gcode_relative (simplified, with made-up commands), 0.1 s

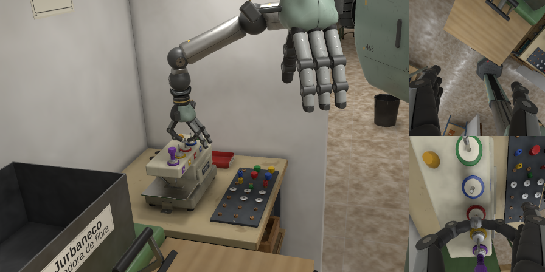R 561 -537 207, 0 0 -100, -87 49 0, 18, tips 0 -20 129, 23 87 141, 0 15 131, -23 87 141. L 442 301 624, 0 0 -100, 0 -100 0, 126, tips 0 76 145, 23 -74 147, 0 -74 147, -23 -74 147. Base. Camera 678 895 803, -12 -92 -37, -99 16 -7

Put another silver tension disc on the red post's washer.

T1 G91 G1 X-0.6 Y-0.1 Z-3.9 A0.0 B0.0 C0.0 S2.9
